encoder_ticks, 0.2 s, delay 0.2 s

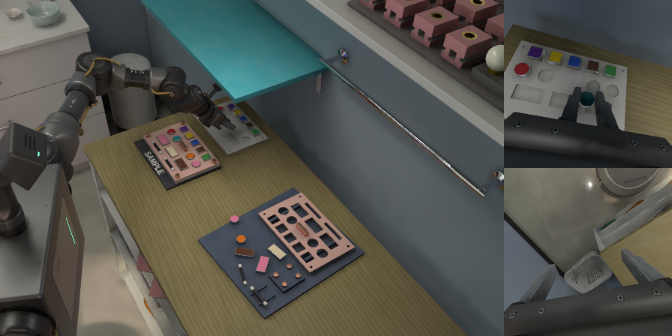R joints -18 134 22 114 -69 37 136, 416 -451 257, 0 0 -100, 0 100 0, 110. L joints 106 80 -121 87 -39 -16 -63, 559 686 54, 60 25 -76, 40 -92 1, 25. Torso joints 621. Base. Camera 421 -803 1289, 10 71 -69, 99 -14 0
1849,3573,2296,3342,1265,2465,3600,110,3250,2959,671,3043,1609,1861,1326,25,621,0,0,2048

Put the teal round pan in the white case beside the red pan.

1849,3574,2296,3342,1265,2466,3599,110,3228,2949,652,2850,1673,2014,1221,20,620,0,0,2048
